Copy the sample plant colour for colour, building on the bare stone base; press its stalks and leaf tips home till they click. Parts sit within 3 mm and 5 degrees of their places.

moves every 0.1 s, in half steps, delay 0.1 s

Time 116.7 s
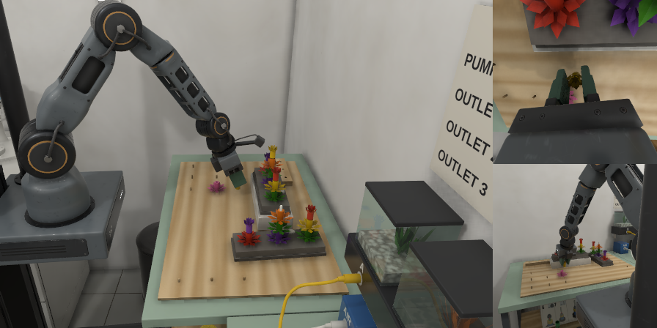C528 R502642496537592509523500403023e433531467

R492446400500526500500
R512448395500530500500
R525448397498530501500
R536448400498530501500
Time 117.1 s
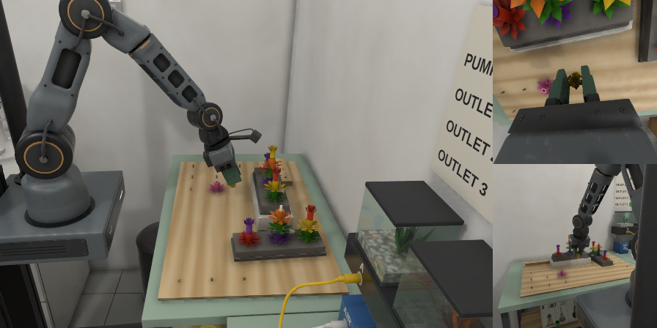C528 R500630477539592503506501400023e423524457

R543446400498530501500
R552448404498528501500
R563452411499526498500
R574462421499524498500
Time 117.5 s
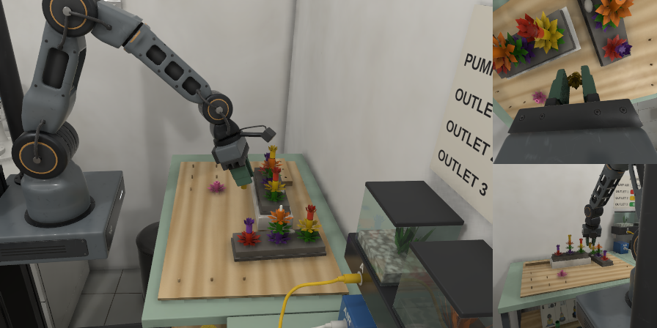C528 R508619456538592495486500401023e421523451

R578472428498520501500
R563492442498516501500
R541508455499512498500
R520510472499508498500
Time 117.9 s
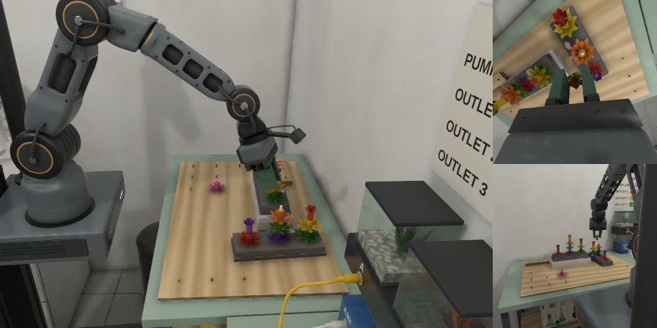C528 R523614441536593489471500404023e430527447

R510506485
hold
hold
hold
